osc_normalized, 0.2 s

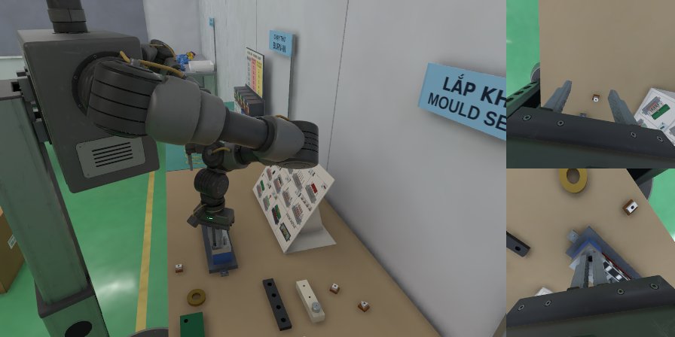R 284 -115 92, 0 0 -100, -57 82 0, 9. L 440 275 144, 0 0 -100, 93 -37 0, 68. Base. Camera -53 -774 728, 52 72 -46, 81 -59 0

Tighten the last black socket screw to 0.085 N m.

[0.000, 0.000, 0.000, 0.000, 0.001, -0.004, 0.57, 0.000, 0.000, 0.000, 0.000, 0.000, 0.000, -0.24, 0.000, 0.000, 0.000]
